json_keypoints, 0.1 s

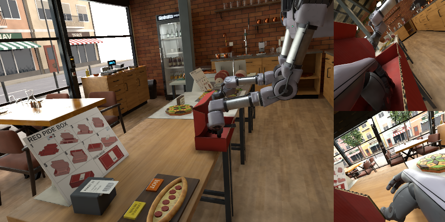R 552 -172 917, 28 80 -53, 95 -33 0, 45, tips 15 17 124, 23 77 125, 5 77 126, -11 40 66, -27 37 59. L 436 66 814, 6 -30 -95, -19 93 -31, 0, tips 22 -44 80, 21 -50 125, 5 -44 75, -11 -40 66, -27 -37 59. Base. Camera 254 1302 1339, 34 -90 -27, -94 -32 -11
{"right": {"points": [519.0, -267.7, 980.7, 521.5, -160.9, 917.1, 583.0, -182.1, 917.2], "thumb": [15.1, 17.0, 124.0], "index": [23.2, 77.1, 125.5], "middle": [5.0, 76.9, 125.5], "ring": [-11.3, 39.7, 66.1], "little": [-27.0, 37.4, 59.3]}, "left": {"points": [428.7, 102.4, 927.9, 434.5, 75.7, 810.7, 438.4, 57.0, 816.8], "thumb": [21.5, -43.7, 80.4], "index": [20.6, -50.1, 125.4], "middle": [5.0, -43.6, 74.6], "ring": [-11.3, -40.4, 66.1], "little": [-27.0, -37.5, 59.3]}, "base": [0.0, 0.0, 0.000]}

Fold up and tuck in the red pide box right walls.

{"right": {"points": [498.7, -263.0, 978.7, 493.6, -156.3, 915.1, 556.8, -173.2, 915.2], "thumb": [14.6, 16.1, 123.6], "index": [23.5, 76.9, 125.5], "ring": [-11.4, 39.7, 65.4], "little": [-27.4, 38.1, 59.6]}, "left": {"points": [421.4, 98.8, 913.5, 426.7, 73.9, 795.8, 430.6, 55.1, 801.7], "thumb": [21.5, -43.7, 80.0], "index": [21.6, -58.6, 127.3], "middle": [5.0, -43.6, 74.5], "ring": [-11.3, -40.4, 65.9], "little": [-27.0, -37.5, 59.2]}, "base": [0.0, -0.1, 0.000]}
